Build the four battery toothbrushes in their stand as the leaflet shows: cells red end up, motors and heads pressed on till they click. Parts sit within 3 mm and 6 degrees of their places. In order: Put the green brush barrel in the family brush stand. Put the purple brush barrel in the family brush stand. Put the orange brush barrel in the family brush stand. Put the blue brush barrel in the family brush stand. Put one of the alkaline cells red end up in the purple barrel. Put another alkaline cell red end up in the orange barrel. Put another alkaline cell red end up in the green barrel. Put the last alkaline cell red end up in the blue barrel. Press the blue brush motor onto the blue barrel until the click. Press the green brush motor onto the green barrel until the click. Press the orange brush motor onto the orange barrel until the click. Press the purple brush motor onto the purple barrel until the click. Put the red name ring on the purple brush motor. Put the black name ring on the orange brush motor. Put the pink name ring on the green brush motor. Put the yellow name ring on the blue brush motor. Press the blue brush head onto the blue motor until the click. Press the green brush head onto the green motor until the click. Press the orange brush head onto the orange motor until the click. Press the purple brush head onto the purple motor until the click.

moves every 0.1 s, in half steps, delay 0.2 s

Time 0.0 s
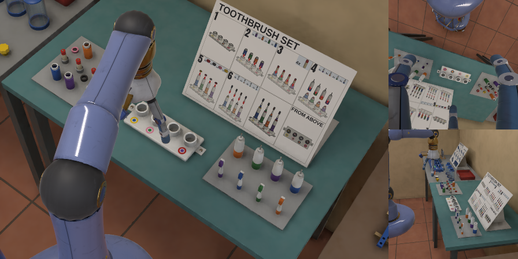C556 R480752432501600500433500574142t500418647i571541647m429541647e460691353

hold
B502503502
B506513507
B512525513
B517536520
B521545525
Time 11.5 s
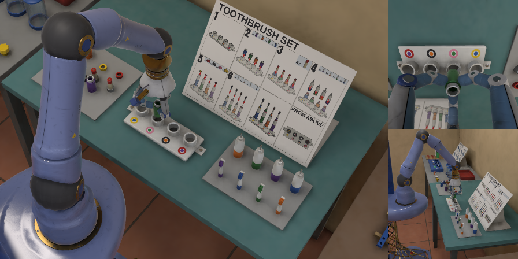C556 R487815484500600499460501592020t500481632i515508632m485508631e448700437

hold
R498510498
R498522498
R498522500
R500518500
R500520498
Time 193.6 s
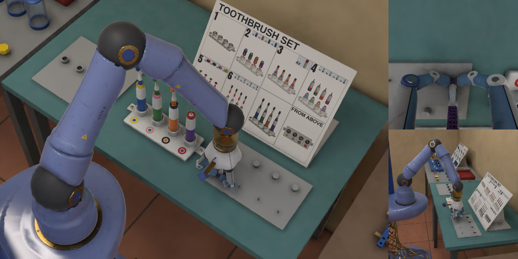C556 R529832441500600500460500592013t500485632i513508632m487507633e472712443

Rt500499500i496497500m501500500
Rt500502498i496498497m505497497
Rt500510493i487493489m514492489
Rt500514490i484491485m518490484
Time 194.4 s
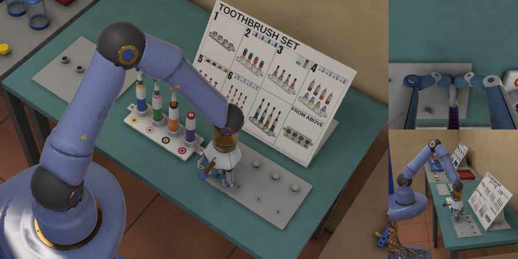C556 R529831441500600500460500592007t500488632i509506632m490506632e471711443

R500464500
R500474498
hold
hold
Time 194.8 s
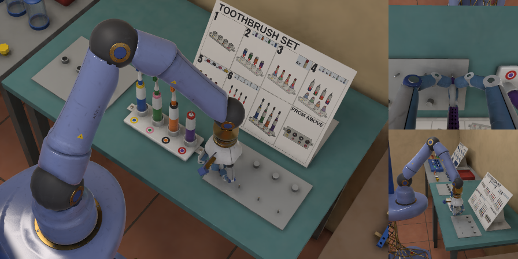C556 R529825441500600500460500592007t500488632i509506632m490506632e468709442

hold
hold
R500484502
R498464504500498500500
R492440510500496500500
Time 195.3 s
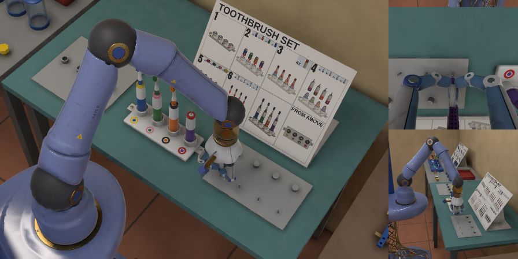C556 R529824441500600500460500592007t500488632i509506632m490506632e467708442

R484422520500494500500
R476414532500494500500t500514490i483489484m518488483
R466416542500494502500t500515488i482487481m520487480e444472475
R459422552498494502500t500517487i480486479m522486478
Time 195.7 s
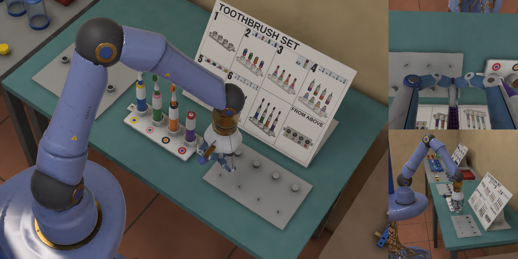C556 R526811444501600500457500590007t500488632i509506632m490506632e458701436

R455430562498494502500
R451442567500492502500
R449452567500492502500
R457470556
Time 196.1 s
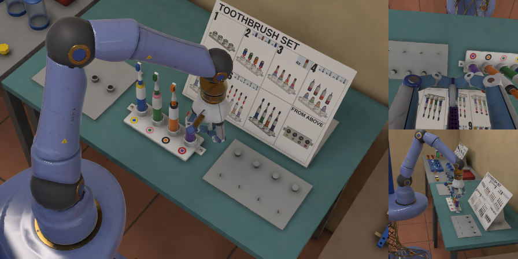C556 R518795456500600500453500588007t500488632i509506632m490506632e448697430

R468488544500496500500
R482506524t500516488i481487481m520487480
R492516508t500512491i485489486m516489485
R498514500i486489487
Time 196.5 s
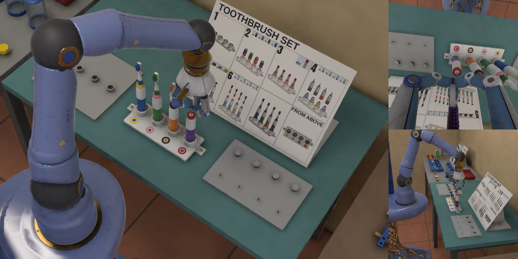C556 R509790467501600499450501586007t500488632i509506632m490506632e444696429

Rm515489486
hold
hold
R500504500504500500500
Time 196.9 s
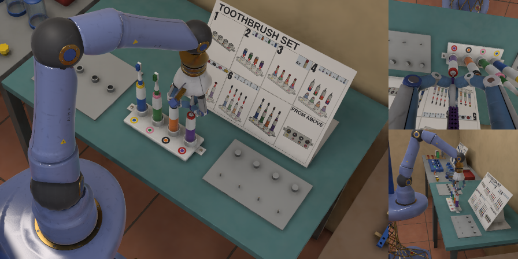C556 R509792467500600500449501586007t500488632i509506632m490506632e445696430

R498508500506500500500
R498508500
R500506500
R500508500
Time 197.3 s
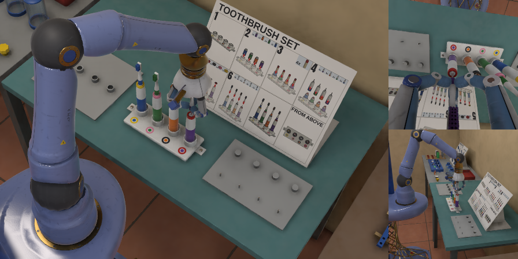C556 R509793467500600502449498586007t500488632i509506632m490506632e445696429

R500508500
R500512500
R500516500
R500518500
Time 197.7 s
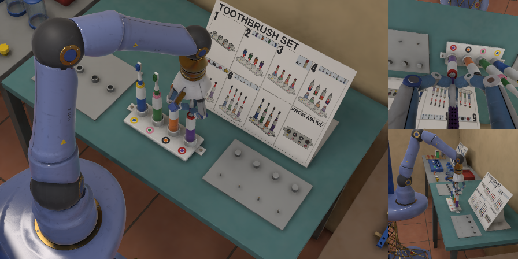C556 R509795467500600502449498586007t500488632i509506632m490506632e445697430

R500520500t500514490i484488484m517488483
R500516500t500516489i482487482m519487481
R500516500t500517487i480486479m521486478
R500514500
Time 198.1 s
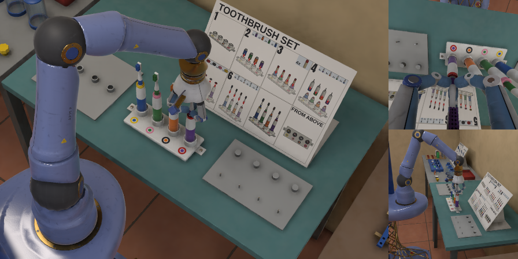C556 R509798467500600502449498586007t500488632i509506632m490506632e446697432

hold
hold
hold
R500500500
R500490500
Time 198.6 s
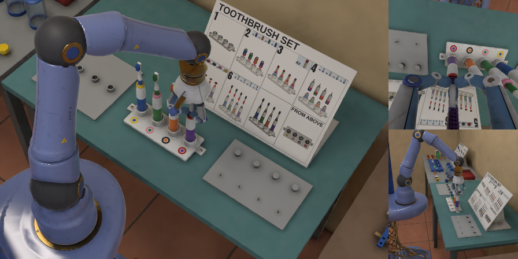C556 R509798467501600502449498586007t500488631i509506631m490506632e446697432

R500488500
Rt500514490i484487484m517487483
Rt500512492i487488487m515489486
hold
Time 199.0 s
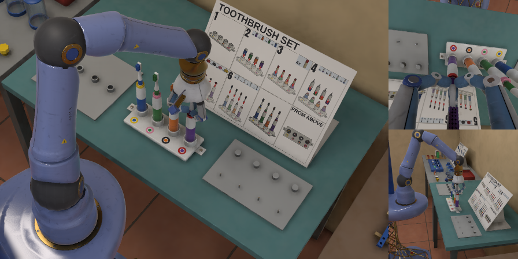C556 R509797467500600502449498586007t500488632i509505632m490505632e445697431

Rt500512491
R500500500t500510494i489491491m512491490
R500506500t500503498i496497497m504497497
R500510500t500499500i501500500m499500500e498504512
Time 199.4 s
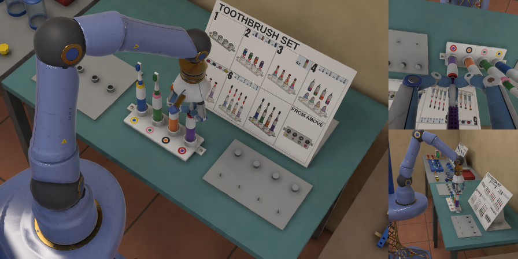C556 R509797467500600502449498586007t500488632i509505632m490505632e446697431

Ri501501500m499501500
R500502500t500498500i502501500m498501500
Rt500498500i502501500m498501500
Rt500494500i506503500m494503500
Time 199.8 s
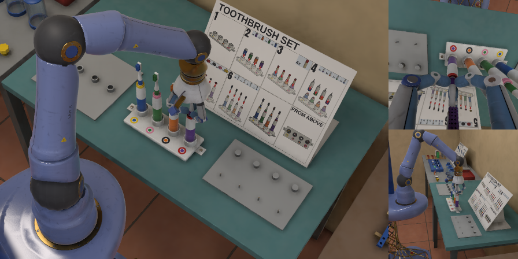C556 R509798467500600502449498586010t500486632i510506632m489506633e445697432

Rt500493500i507504500m493504500
Rt500495500
hold
R500496500
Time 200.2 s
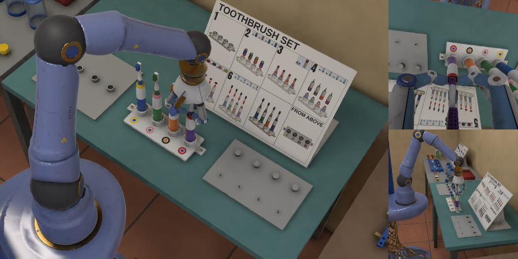C556 R509798467500600502449498586024t500479632i517510632m482510633e445697432

R500482500
R500460500
R500430500
R498410500
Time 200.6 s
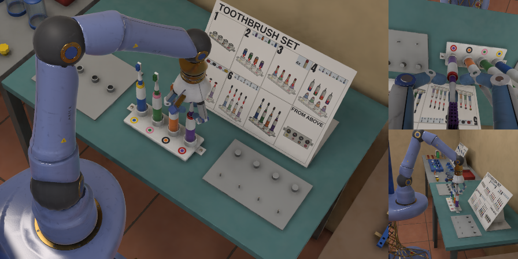C556 R509794467500600502449498586027t500478632i518510632m481511633e445696430

R496404496500500502500
R492410490
R478426472
R466440454
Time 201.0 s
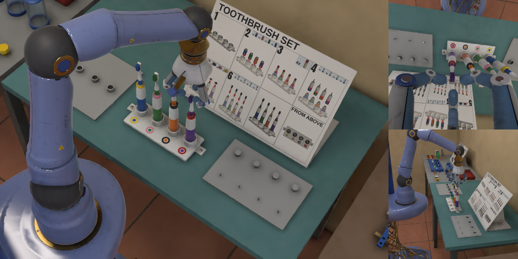C556 R508775466500600503450498586027t500478632i518510632m481511633e443693419

R468466454
R478488468
R488500486
hold
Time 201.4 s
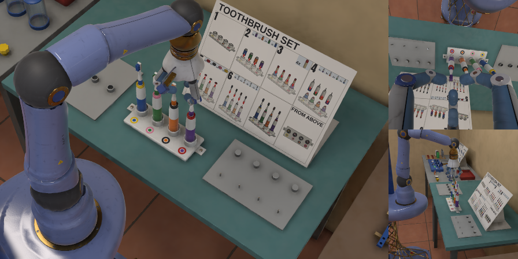C556 R502767458500600503450498586027t500478632i518510632m481511633e442691402

hold
hold
hold
hold
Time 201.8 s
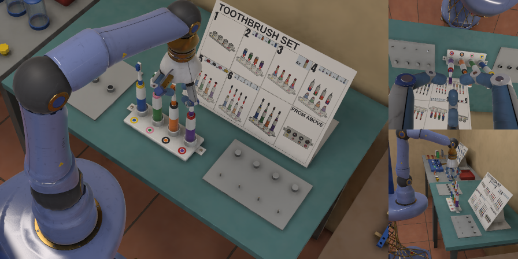C556 R501767457500600503450498586027t500478632i518510632m481511633e442691401

hold
hold
hold
hold
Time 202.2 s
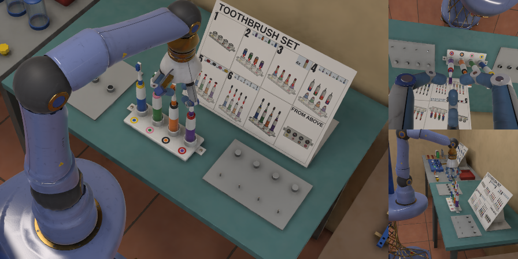C556 R501767457500600502450498586027t500478632i518510632m481511633e442691402

hold
hold
hold
hold
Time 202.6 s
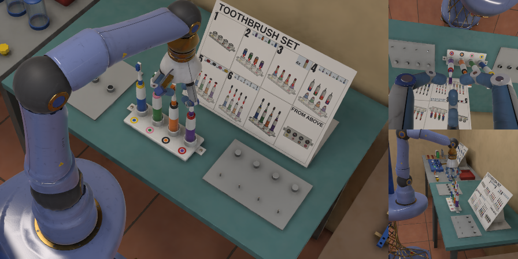C556 R501767457500600502450498586027t500478632i518510632m481511633e442691402

done
